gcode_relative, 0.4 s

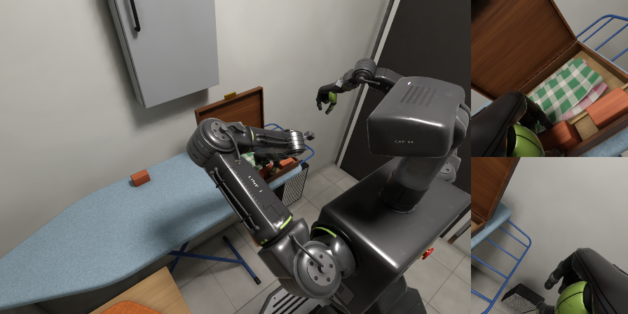R 488 -360 1046, 0 0 -100, 100 1 0, 10, tips 15 29 124, 16 64 125, 7 44 74, -10 40 66, -21 39 59. L 432 -25 942, 1 1 -100, -100 -2 -1, 14, tips 15 -26 124, 15 -66 125, 7 -44 63, -10 -42 56, -22 -42 51. Base. Camera -69 456 1626, 61 -41 -67, -57 -82 -1

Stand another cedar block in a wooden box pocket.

T1 G91 G1 X0.0 Y0.0 Z0.0 A0.0 B0.0 C0.0 S10.2
T2 G91 G1 X1.9 Y0.8 Z-9.1 A0.0 B0.0 C0.0 S0.0
